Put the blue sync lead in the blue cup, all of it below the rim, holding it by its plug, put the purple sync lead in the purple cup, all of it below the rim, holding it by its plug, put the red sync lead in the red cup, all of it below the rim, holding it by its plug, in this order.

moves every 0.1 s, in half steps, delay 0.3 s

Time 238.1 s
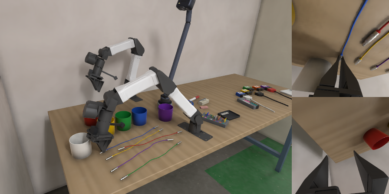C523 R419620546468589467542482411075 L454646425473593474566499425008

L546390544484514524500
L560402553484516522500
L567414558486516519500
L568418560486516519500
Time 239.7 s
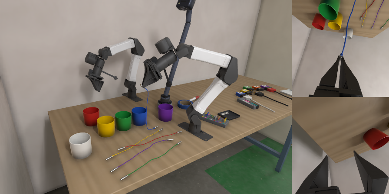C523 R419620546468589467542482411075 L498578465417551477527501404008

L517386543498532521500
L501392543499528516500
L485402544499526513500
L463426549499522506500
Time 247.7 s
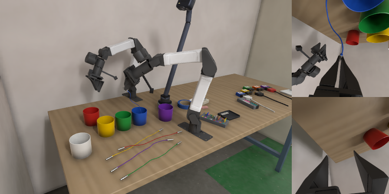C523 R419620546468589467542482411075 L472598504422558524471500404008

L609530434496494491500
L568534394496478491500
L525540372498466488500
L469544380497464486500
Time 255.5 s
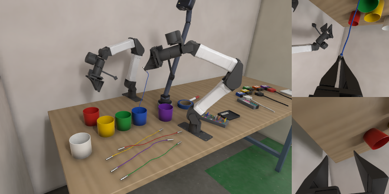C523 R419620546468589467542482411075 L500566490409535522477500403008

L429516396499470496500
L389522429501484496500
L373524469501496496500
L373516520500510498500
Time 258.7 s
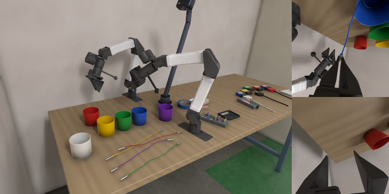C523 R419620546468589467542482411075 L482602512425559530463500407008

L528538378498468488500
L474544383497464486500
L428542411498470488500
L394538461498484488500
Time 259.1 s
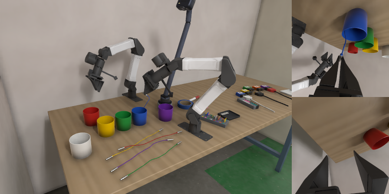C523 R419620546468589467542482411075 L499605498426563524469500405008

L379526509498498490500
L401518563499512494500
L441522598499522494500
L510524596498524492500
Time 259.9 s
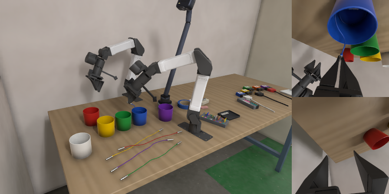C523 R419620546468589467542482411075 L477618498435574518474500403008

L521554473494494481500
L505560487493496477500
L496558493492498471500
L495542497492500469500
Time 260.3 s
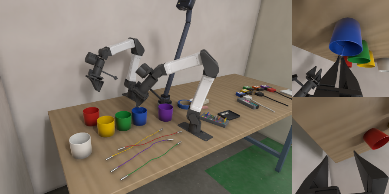C523 R419620545468589467542482411075 L489624496441579516473500404008

L491522498492500473500
L493508497496500482500
L495504497
hold
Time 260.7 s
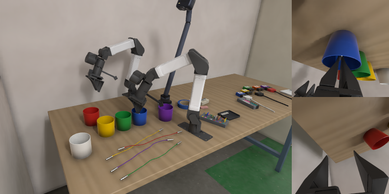C523 R419620546468589467542482411075 L489634495457590511474500403008

hold
L498502500500500498510
hold
hold
L498500498500500500500
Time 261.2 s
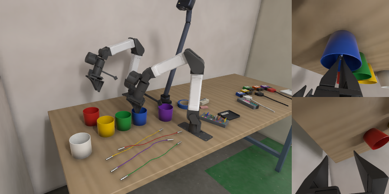C523 R419620546468589467542482411075 L488634495461592510474500403008

L498498500
L500492500
L502480498
L502456500
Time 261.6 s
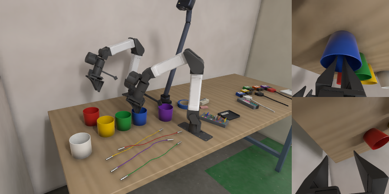C523 R419620546468589467542482411075 L488634495462592510474500403018

L501432496
L496414470501498504500
L491414438501494504503
L484442401500482502500
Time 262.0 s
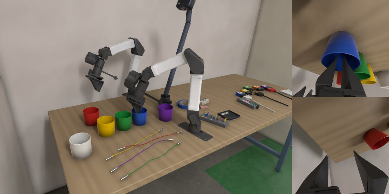C523 R419620546468589467542482411075 L489632495464593510474500403018

L481478377500470500505
L478504366500460500500
L475518362502454498503
L471526361502452498500
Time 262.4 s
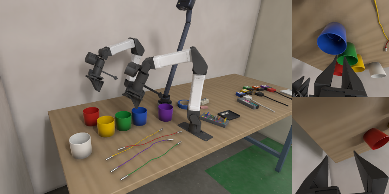C523 R419620546468589467542482411075 L488619484462592508480500402021

L470530357502450498503
L471530359502446498500
L468526357500444498503
L470524357500442498500
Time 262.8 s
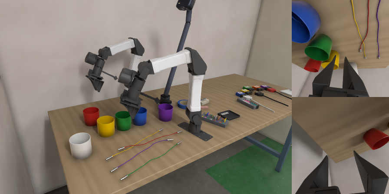C523 R419620546468589467542482411075 L483622457463593496510500400026

L475524362500446500500
L479526371502450498500
L480530386502458498503
L485534407502468498500
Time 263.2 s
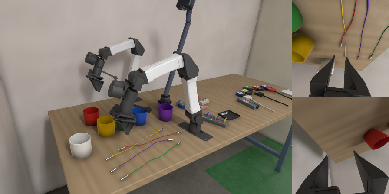C523 R419620546468589467542482411075 L478627430467593484544500410032

L493536428501476496500
L498534449501484496500
L499528467
L501518484
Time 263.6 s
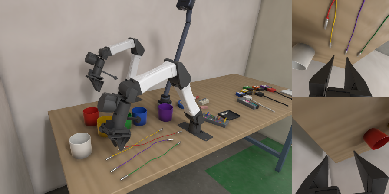C523 R419620545468589467542482411075 L473631408473593476567501426035

hold
hold
hold
L495520487500500500500
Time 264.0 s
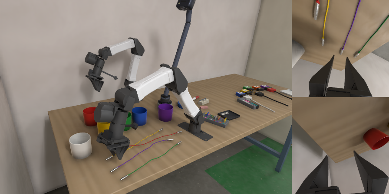C523 R419620546468589467542482411075 L473636402476594475572500430035

L492534483500504502500
L494544479500506502500
L496546480500508502500
L500546488
L503542495
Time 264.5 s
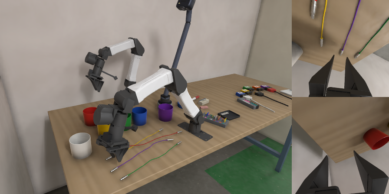C523 R419620546468589467542482411075 L472638401475594475571500430035

L504536501
L504534501
L504530499
L504528499
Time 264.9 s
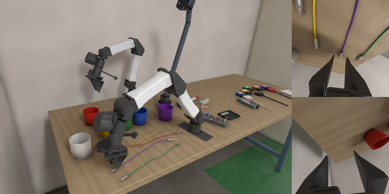C523 R419620546468589467542482411075 L471644398473593475569501428035

hold
L504520499504502497465
hold
L502520502
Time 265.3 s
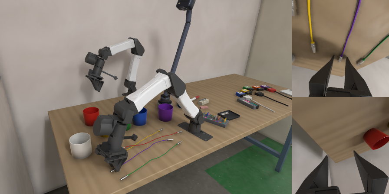C523 R419620546468589467542482411075 L471647398473593475569501428035

hold
hold
hold
L499510506502500500500
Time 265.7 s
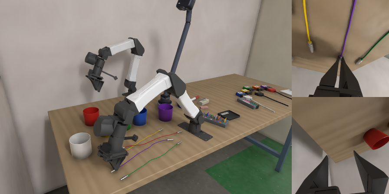C523 R419620546468589467542482411075 L472647397474593475569500427008

L501496506500500502500
L508470507497500505500
L511438516494502509500
L519402523487502515500
L525382530482502520500
L537378539478504523500
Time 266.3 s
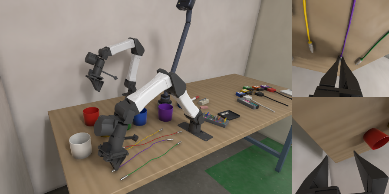C523 R419620546468589467542482411075 L472646398473593475569500427008

L551388547480504523500
L562400552482504520500
L565408556481504518500
L566412560481506518500
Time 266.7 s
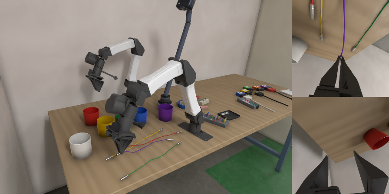C523 R419620546468589467542482411075 L477627403463586466568501427008

L566412562480506521500
L569412559480506521500
L571412559482506520500
L567412556481504518500
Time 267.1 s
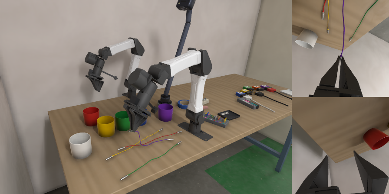C523 R419620546468589467542482411075 L489608414450576457566501425008

L562414554483506518500
L560414555483508518500
L560410555484508520500
L559396557482510522500
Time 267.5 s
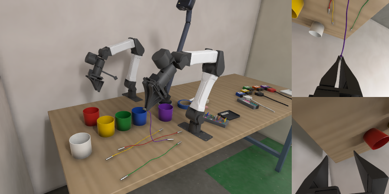C523 R419620546468589467542482411075 L502589425438560450564501423008

L555388556483514524500
L543384559484520522500
L531386563488526519500
L522396569491534514500
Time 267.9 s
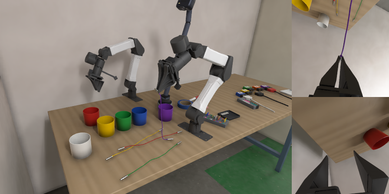C523 R419620546468589467542482411075 L513572435429546447560500420008

L520410578492540512500
L515432583495542507500
L512450585498542502500
L510466586500544500500
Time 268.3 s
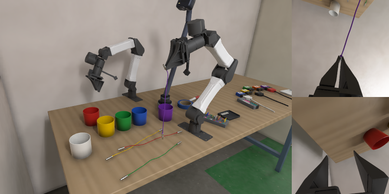C523 R419620546468589467542482411075 L520550446416532457546500411008

L509474584500544500500
L510480580500542502500
L510484580500542502500
L512486579500540500500
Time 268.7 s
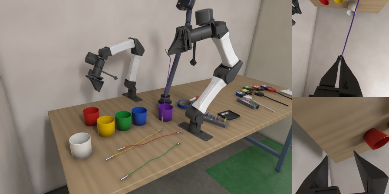C523 R419620546468589467542482411075 L522539463406528483518500402008

L512488579500538500500
L512492579502538500500
L510498578502538498500
L509504574501536496500
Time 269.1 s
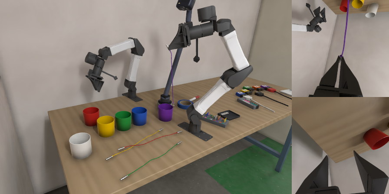C523 R419620546468589467542482411075 L525536479405528512487499401008

L510504569499536496500
L507500562500532500500
L502498559500530502500
L501498553500526502500
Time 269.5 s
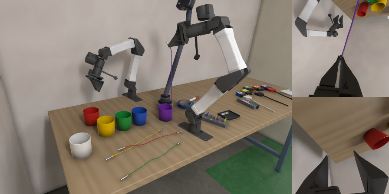C523 R419620546468589467542482411075 L527535495412527538460500408008

L502496547499522504500
L500496539499516504500
L498498531499512504500
L497498525500510502500
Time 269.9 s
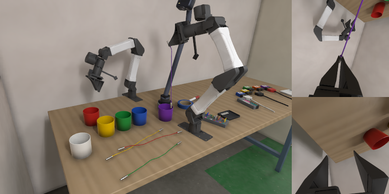C523 R419620546468589467542482411075 L529536506422529555443501418008

L501498522500512502500
L502498518
hold
hold
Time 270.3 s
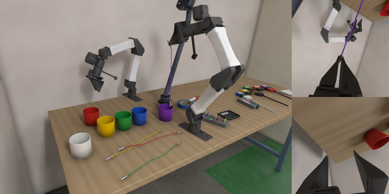C523 R419620546468589467542482411075 L530536511426528562436500423008

L497496505
hold
hold
hold
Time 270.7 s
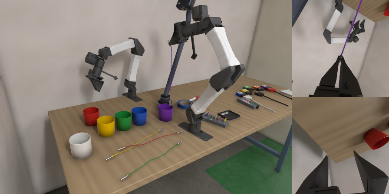C523 R419620546468589467542482411075 L530536513429528564433500425008

hold
hold
hold
hold
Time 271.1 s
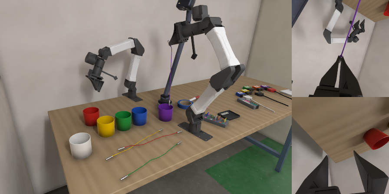C523 R419620546468589467542482411075 L530536513429528564433500425008

hold
hold
hold
hold
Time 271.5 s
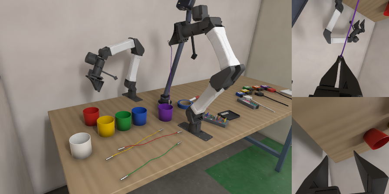C523 R419620546468589467542482411075 L530536513429528564433500425008

hold
hold
hold
hold
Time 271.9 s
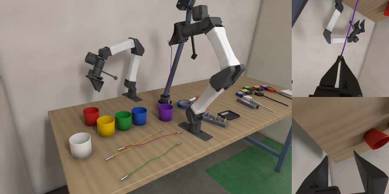C523 R419620546468589467542482411075 L530536513429528564433500425008

hold
hold
hold
hold
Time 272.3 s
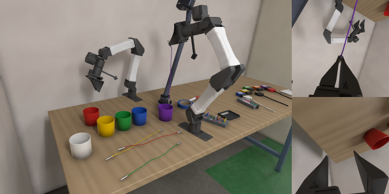C523 R419620546468589467542482411075 L530536513429528564433500425008

hold
hold
hold
hold
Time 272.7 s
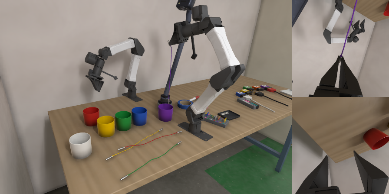C523 R419620546468589467542482411075 L530536513429528564433500425008

hold
hold
hold
hold
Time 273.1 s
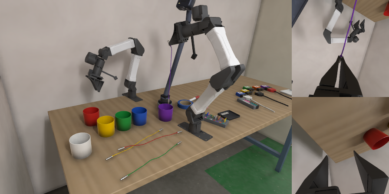C523 R419620546468589467542482411075 L530536513429528564433500425008

hold
hold
hold
hold
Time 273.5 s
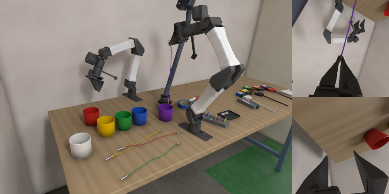C523 R419620546468589467542482411075 L530536513429528564433500425008

hold
hold
L496508509500504502500
L495524513500506500500
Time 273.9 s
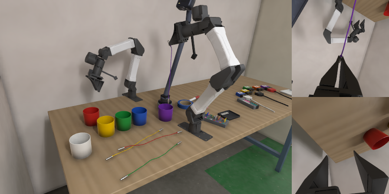C523 R419620546468589467542482411075 L530536513429528564433500425008

L495550513497508496500
L496570511495508495500
L498586511495510495500
L500588510495510495500
L503582504495506497500
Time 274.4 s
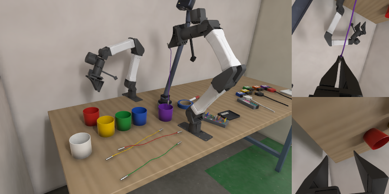C523 R419620546468589467542482411075 L530540514430530565432500427008

L511564492497502496500
L518550470497496496500
L528530439497488496500
L524524411497472495500
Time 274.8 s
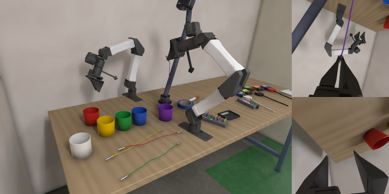C523 R419620546468589467542482411075 L530558515435536567428500431008

L516518392497458495500
L505514397499448496500
L488506413502444498500
L481500426502446500500
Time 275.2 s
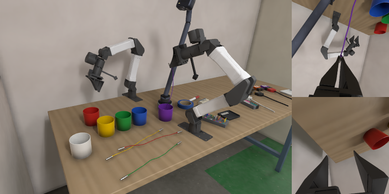C523 R419620546468589467542482411075 L534566505431540560434499425008

L476502425500444500500
L457504429498448498500
L427508435498452498500
L397516466499472496500
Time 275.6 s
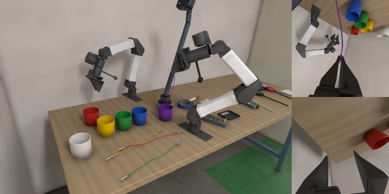C523 R419620545468589467542482411075 L532568487415542532465501406008

L380522504499496494500
L389522554499522494500
L407522593499536496500
L442522622499546496500
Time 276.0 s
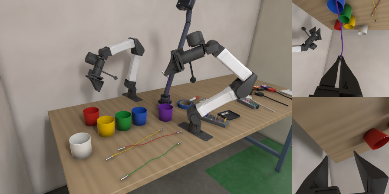C523 R419620545468589467542482411075 L519569475410543504496500400008

L470524639499552494500
L502524647499556494500
L530516643499556494500
L560516620499552494500
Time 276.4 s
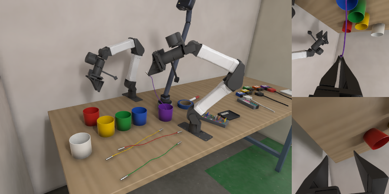C523 R419620546468589467542482411075 L501572490413545520477499403008

L585518597499548494500
L607520553497544495500
L621526503494536493500
L629530483492536493500
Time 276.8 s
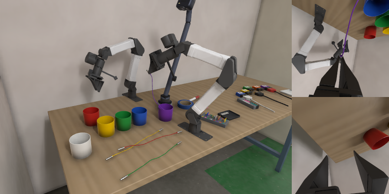C523 R419620546468589467542482411075 L506577516428550548444500417008

L625532482492538493500
L592534460492520493500
L551534420491492494500
L496532393491456494500
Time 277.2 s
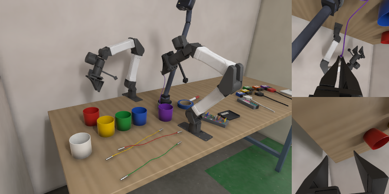C523 R419620546468589467542482411075 L528580521445553565424500435008

L452532385492428491500
L413532408494422491500
L390534441494436491500
L381532498496466491500
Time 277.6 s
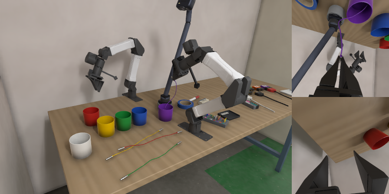C523 R419620546468589467542482411075 L539586509447558562424499435008

L387530546496496491500
L417528591496522491500
L453520618496536493500
L504516616497542495500
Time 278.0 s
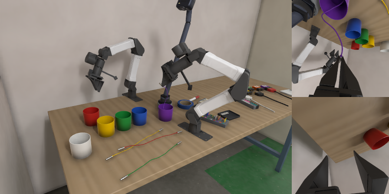C523 R419620546468589467542482411075 L522590497429562533457500410008

L548518592497542495500
L589520547497540495500
L617528511494538493500
L628526486492538491500
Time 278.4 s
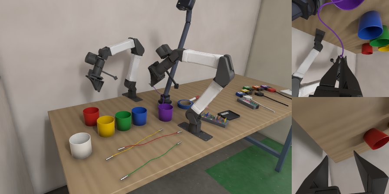C523 R419620546468589467542482411075 L510597517440569542443500418008

L623518483490540492500
L584516452490516492500
L538520408490484492500
L485524387490452492500
